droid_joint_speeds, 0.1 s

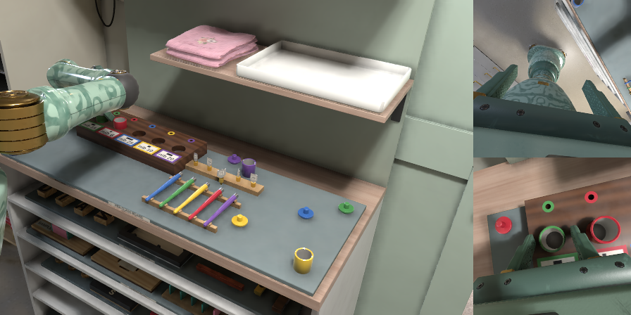R joints 87 36 -91 79 75 -94 -63, 652 -300 932, 45 -36 -81, -62 -78 0, 60. L joints 132 13 -87 100 164 -116 128, 349 -1 1213, 0 0 -100, 0 -100 0, 110. Torso joints 324. Base. Camera -735 -529 1609, 84 -13 -52, -12 -99 5

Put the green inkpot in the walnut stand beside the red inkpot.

[0.04, 0.01, 0.01, 0.06, 0.06, -0.09, 0.04, 0.45, 0.00, 0.00, 0.00, 0.00, 0.00, 0.00, 0.00, 0.00, 0.000, 0.000, 0.000, 0.00]
